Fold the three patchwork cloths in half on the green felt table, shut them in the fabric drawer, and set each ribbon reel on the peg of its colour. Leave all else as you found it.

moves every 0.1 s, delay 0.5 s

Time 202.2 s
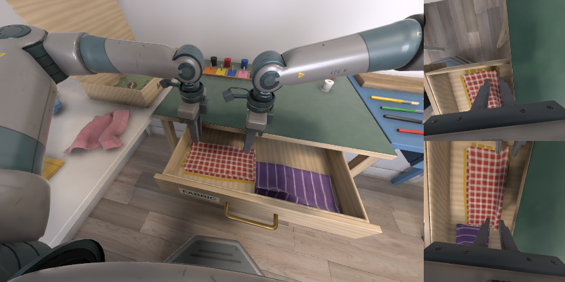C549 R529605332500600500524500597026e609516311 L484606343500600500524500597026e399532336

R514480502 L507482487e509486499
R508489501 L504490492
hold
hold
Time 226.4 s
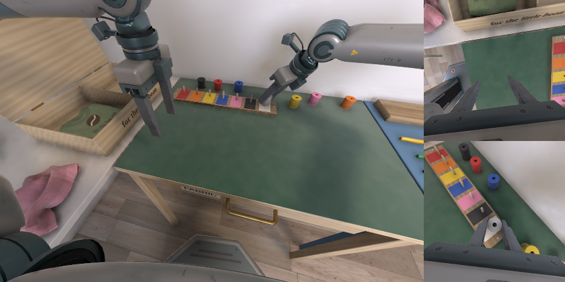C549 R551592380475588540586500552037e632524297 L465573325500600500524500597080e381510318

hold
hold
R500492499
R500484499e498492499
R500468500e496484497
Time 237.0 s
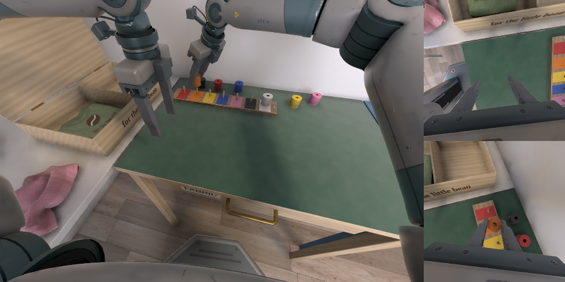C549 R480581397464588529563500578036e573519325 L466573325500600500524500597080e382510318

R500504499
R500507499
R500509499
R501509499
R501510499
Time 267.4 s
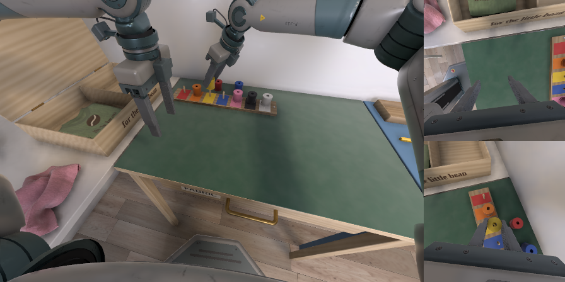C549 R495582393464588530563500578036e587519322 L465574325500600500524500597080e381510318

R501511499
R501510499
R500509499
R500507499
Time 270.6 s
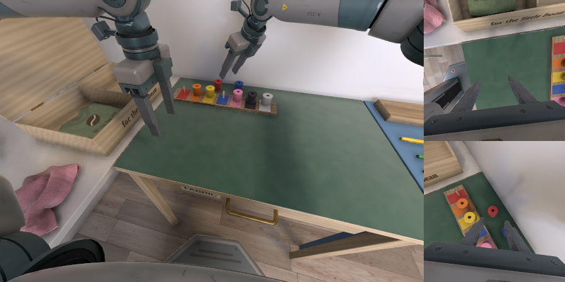C549 R521578406473588538582500557058e596516318 L465573325500600500524500597080e381510318

R501519499
R501514499
R500509499e497504503
R500506499
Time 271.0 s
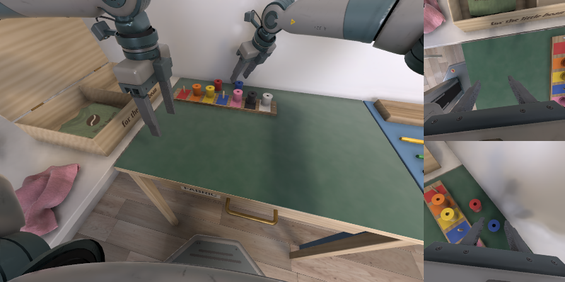C549 R527588409475588540585500552058e600522318 L465573325500600500524500597080e381510318

hold
hold
hold
R501499499500500500496
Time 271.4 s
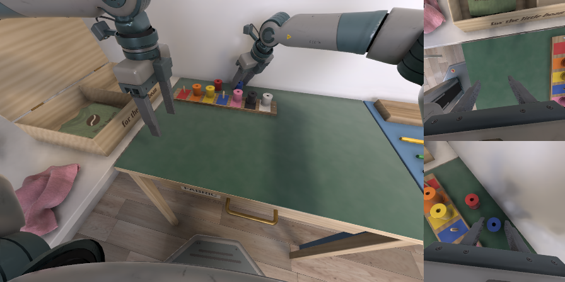C549 R528594409476588540585500552058e601524319 L465573325500600500524500597080e381510318

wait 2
R500499499
hold
R500499499500500500496
hold
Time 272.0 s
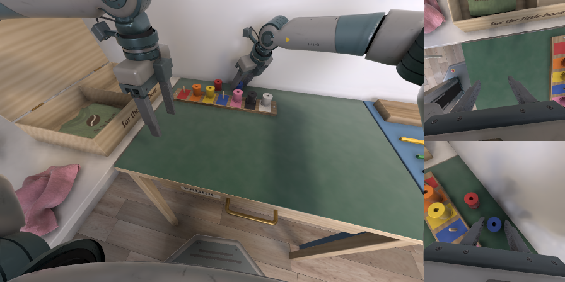C549 R528595409476588540585500552058e600524319 L465574325500600500524500597080e381510318

R500499499500500500496
hold
R500499499500500500496
hold
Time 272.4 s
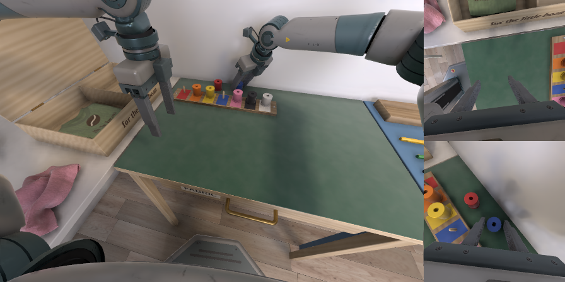C549 R528595409476588540585500552050e600524319 L465574325500600500524500597080e381510318

R501499499500500500496
hold
R501499499500500500496
hold
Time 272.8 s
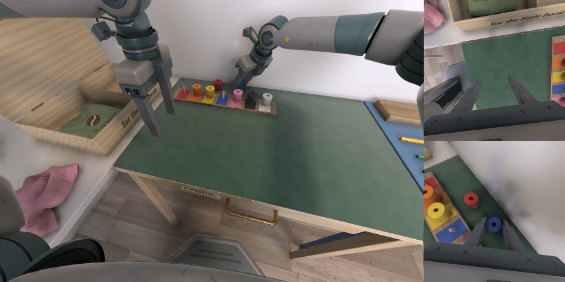C549 R527595409476588540585500552042e600524319 L465574325500600500524500597080e381510318

R500499499500500500496
hold
hold
hold
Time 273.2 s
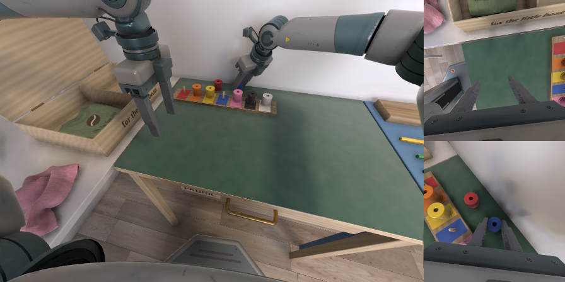C549 R528595409476588540585500552036e600524319 L465574325500600500524500597080e381510318

hold
hold
hold
R499499498
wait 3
R500493499
R500485499
R500470499
R500459498
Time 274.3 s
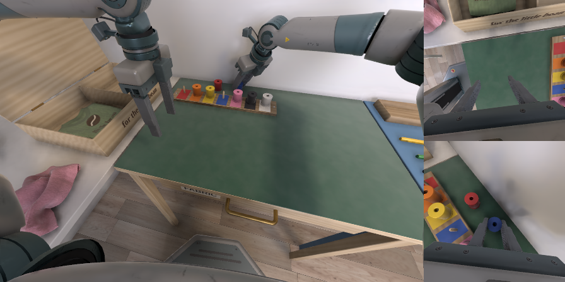C549 R527595409476588540585500552036e600524319 L465574325500600500524500597080e381510318

R497452495500499500500
R491453489500497500500
R482465480500491500500
R473479471500485500500
R467491464500481500500
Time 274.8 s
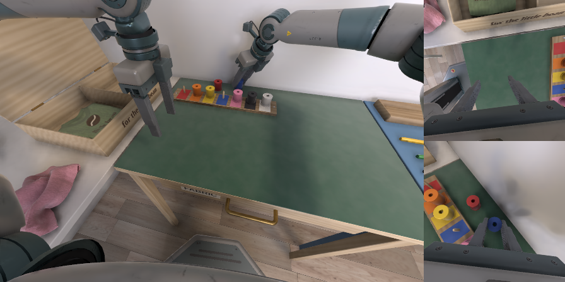C549 R527588409476588540585500552036e600521318 L465574325500600500524500597080e381510318

R465497461500480500500e501502500
R467505463500481501500e500503501
R472511469500484501500e499507503
R483516480
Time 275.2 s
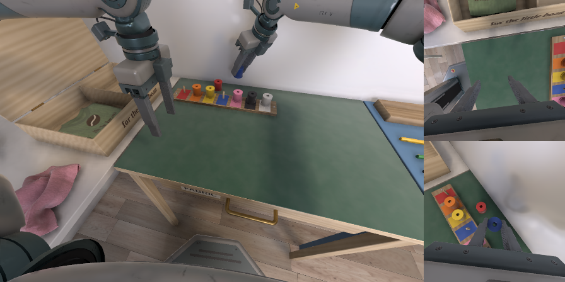C549 R521575402472588537579499561036e599515316 L465574325500600500524500597080e381510318

R492517490499495500500
R498512496
R500506498
hold
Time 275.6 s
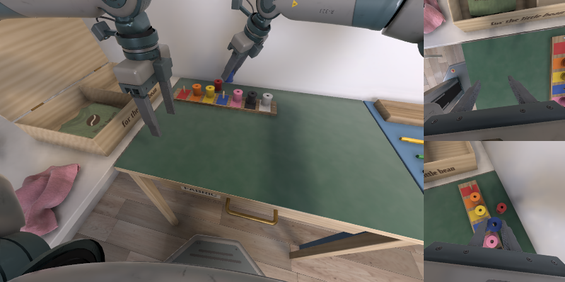C549 R511576392465588531566499575036e600515316 L465573325500600500524500597080e381510318

hold
hold
hold
R501501500
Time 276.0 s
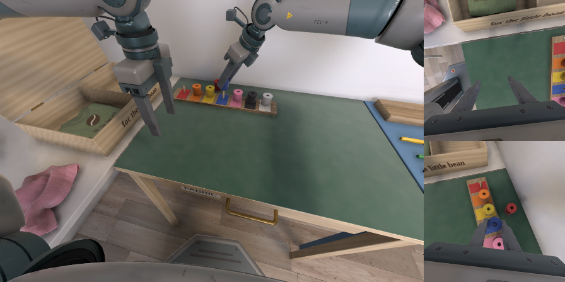C549 R509581389464589529562500578036e600517317 L465573325500600500524500597080e381510318

R501504500
R501507500
R500509499
R500510499
R500510499
R501511499
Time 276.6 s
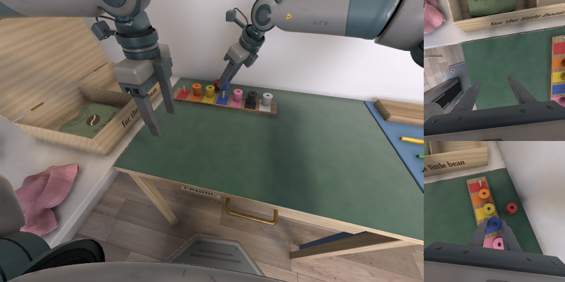C549 R509581389464589529563500578036e600518317 L465573325500600500524500597080e381510318

R501511499
R501511499
R500510499
R500509499
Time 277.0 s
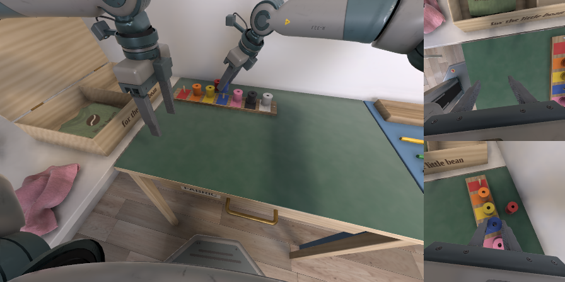C549 R509585390464589529563500578036e600520317 L465573325500600500524500597080e381510318

R500508499
R500506499
R501504499
R501502499
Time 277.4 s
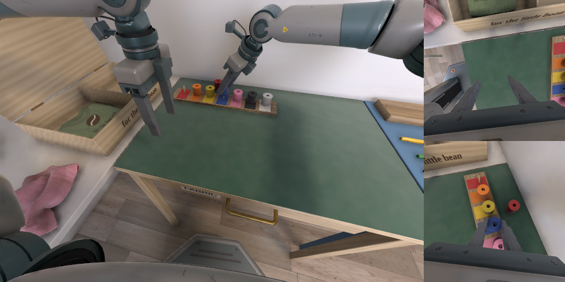C549 R509588390464589529563500578036e600522318 L465573325500600500524500597080e381510318

hold
hold
hold
R500499499501500500514
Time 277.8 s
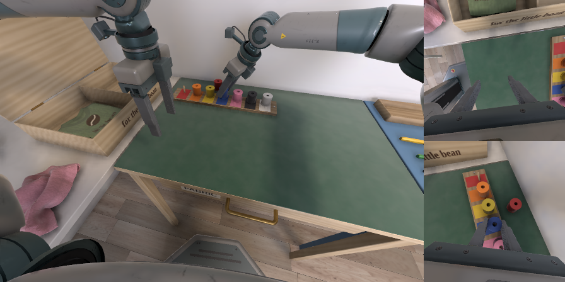C549 R509591390464589529563500578036e600523318 L465573325500600500524500597080e381510318

hold
hold
hold
hold
hold
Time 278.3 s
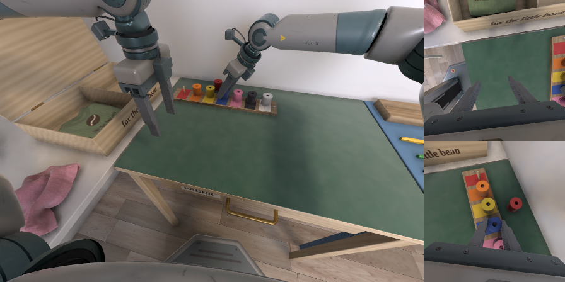C549 R509592390464589529563500578036e601523318 L465573325500600500524500597080e381510318

R500493499
R500485499
R501471499500501501500
R501461500500504500503
R499462510500509500500
R496469522500514500500
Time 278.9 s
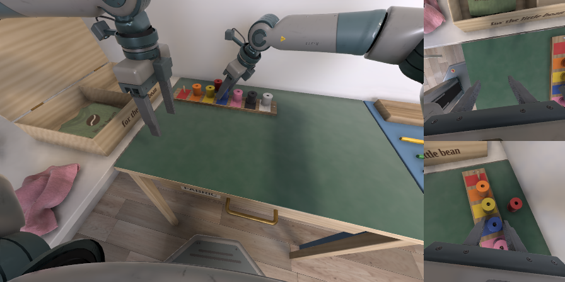C549 R509592390464588530563499578050e601523318 L465573325500600500524500597080e381510318

R492483537500518500500e464489510
R490494546500519500505e456496514
R490505548500519500500
R491514543501517500500
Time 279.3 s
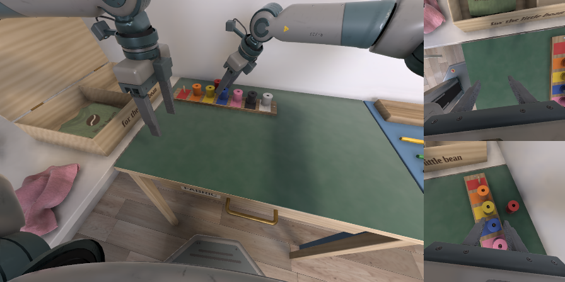C549 R509581391465588531566500575053e599518317 L465573325500600500524500597080e381510318

R494527530501512500500
R497536517
R500536506
R501528501
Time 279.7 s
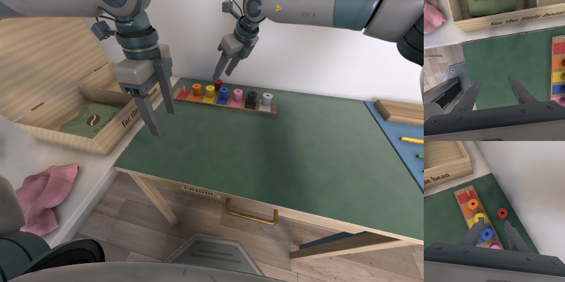C549 R506577402471589536578500562058e587515321 L465573325500600500524500597080e381510318

R501519499
R500514499
R501510499
R501507499
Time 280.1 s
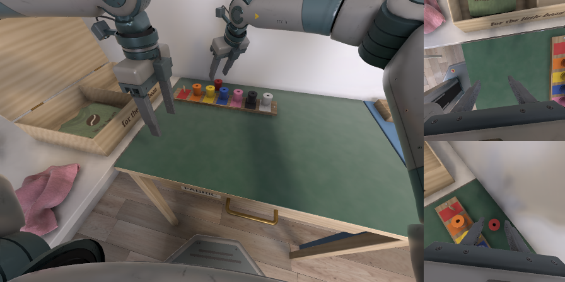C549 R504586412476589540586500552058e580521324 L466573325500600500524500597080e382510318

hold
hold
hold
R501499499500500500496
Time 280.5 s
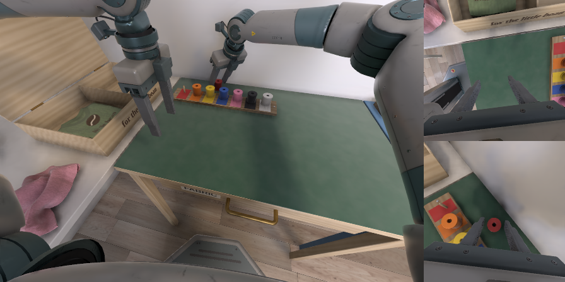C549 R504593413476588540586500552058e580524325 L465573325500600500524500597080e381510318

hold
R501499499500500500496
hold
R500499499500500500496
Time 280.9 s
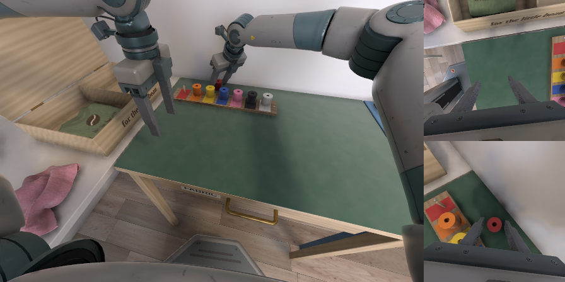C549 R504595413476588540586500552058e580524325 L465573325500600500524500597080e381510318

hold
R500499499500500500496
hold
R501499498500500500496
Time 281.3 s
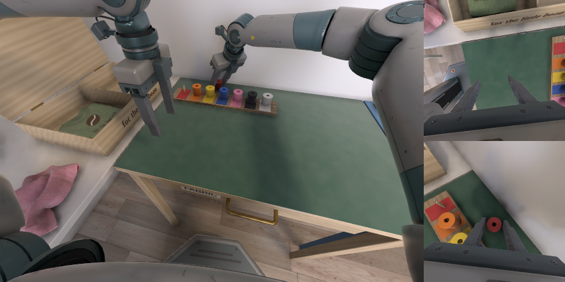C549 R504595413476588540586500552050e580524325 L465573325500600500524500597080e381510318

hold
R501498499500500500496
R501498499
R500498499500500500496
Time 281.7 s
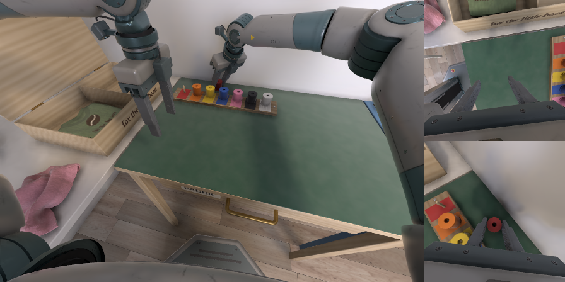C549 R504595413476588540586500552042e580524325 L465573325500600500524500597080e381510318

hold
hold
R501499499
hold
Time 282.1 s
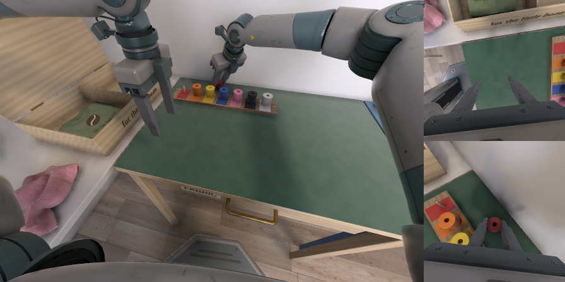C549 R504595413476589540586500552037e580524325 L465573325500600500524500597080e381510318

hold
hold
hold
hold
R502499499
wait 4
R500492498
R500484498
R500470498
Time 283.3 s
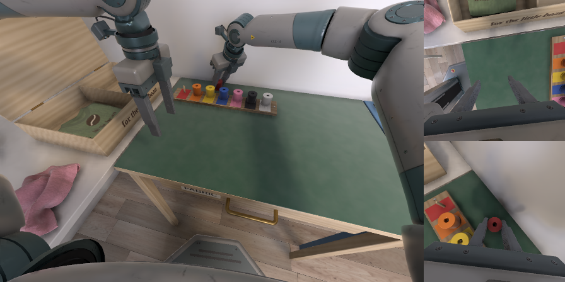C549 R504595413476589540586500552037e580524325 L465573325500600500524500597080e381510318

R500459499
R494451497501498501500
R486452494500496500500
R471465489500492500500
R458479485500489500500
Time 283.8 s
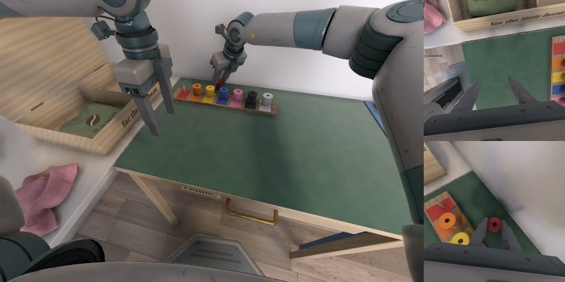C549 R504592413476589540586500552037e580523325 L465573325500600500524500597080e381510318

R449492482500486500500e471500504
R446497481500485500500
R445498480500485501500
R446500480500486501500
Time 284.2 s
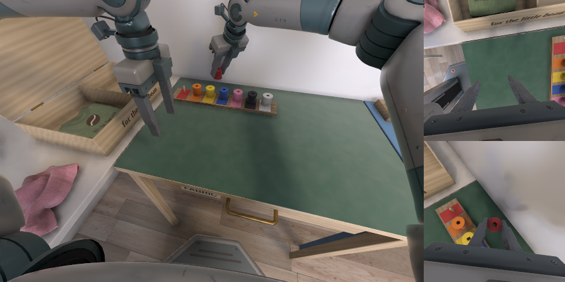C549 R501577412475588539584500554037e577516323 L465573325500600500524500597080e381510318

R452505482501487501500
R459512484501489501500
R474516489
R487516494500496500500
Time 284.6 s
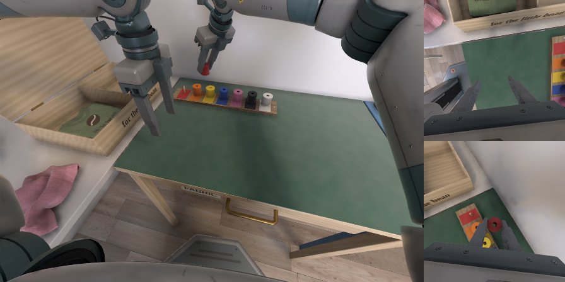C549 R485574406470589535575500566037e567516325 L466573325500600500524500597080e382510318

R497511498
hold
hold
hold
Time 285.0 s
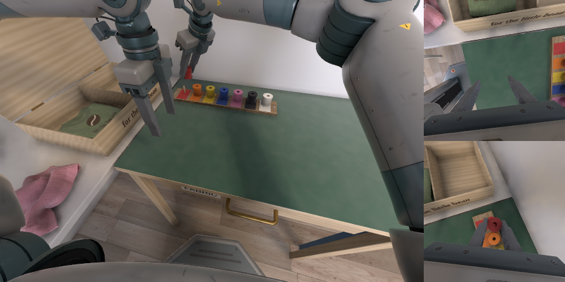C549 R468578400464588530564500577037e559519326 L466574325500600500524500597080e382510318

R501502499
R501504499
R501507499
R501508499
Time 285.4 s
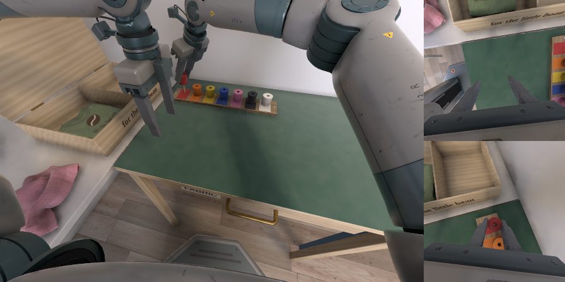C549 R467581400464588529562500578037e558521327 L466574325500600500524500597080e382510318

R501509498
R501510498
R501511499
R501511499
R501511499
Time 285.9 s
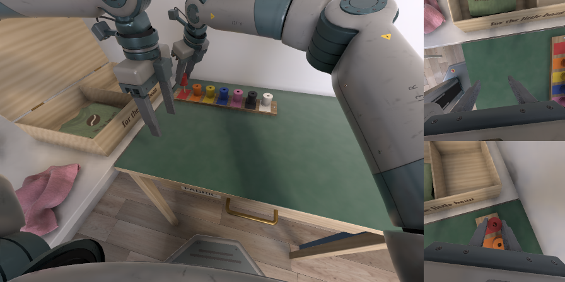C549 R467583400464588529562500578037e558522327 L466574325500600500524500597080e382510318

R501510499
R501509499
R500507499
R500506499
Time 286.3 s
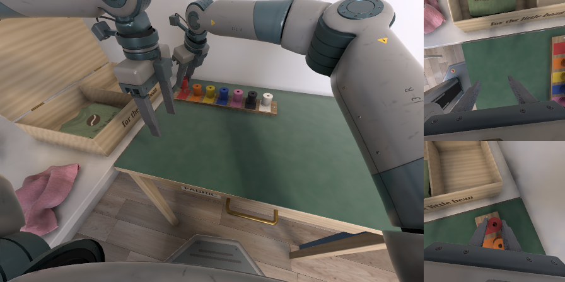C549 R467587400464588529562500578037e559524328 L466574325500600500524500597080e382510318

R500504498
hold
R501500498
hold
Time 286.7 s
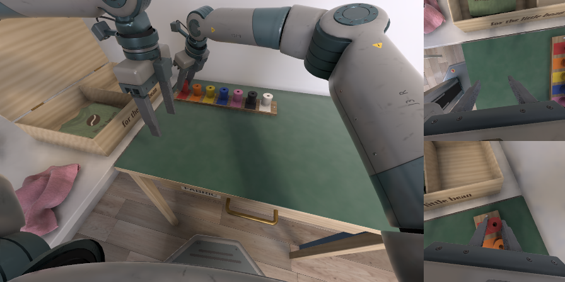C549 R467590400464588529562500578037e559526328 L466574325500600500524500597080e382510318

R501499499
hold
hold
R501499499500500500513
